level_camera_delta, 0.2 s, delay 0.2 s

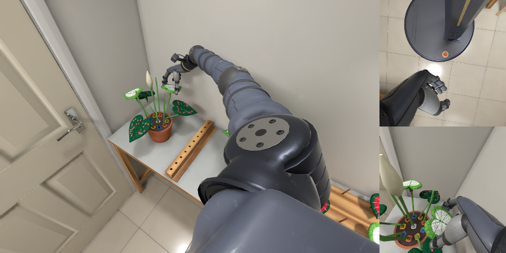R -96 550 741, -26 92 -28, -64 5 76, 80, tips 15 -3 125, 24 93 126, 6 93 125, -10 42 58, -22 41 52. L -51 1042 -416, 22 59 -78, 9 -80 -59, 21, tips 15 -29 124, 21 -64 125, 4 -65 125, -12 -65 122, -28 -67 109. Base. Head -56 49. Camera 1636, 0 75 66, 100 0 0

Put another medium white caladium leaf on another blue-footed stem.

R500500500500500500497t500501500i500499500m500499500r500500500l500500500 L500500500500500500501t500500500i500500500m500500501l500500500 B500500500
